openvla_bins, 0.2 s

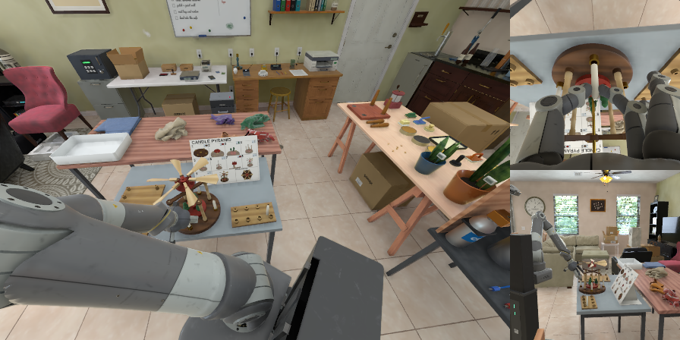R -319 227 833, -5 27 96, -100 -3 -4, 7, tips 0 -16 175, 30 98 176, 0 14 177, -30 99 175. Base. Head -61 44. Camera 863, 0 -72 -70

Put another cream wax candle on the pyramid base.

128 131 131 128 128 128 0 128 128 128 128 128 128 128 128 128 128 128 128 128 128 128 128 128
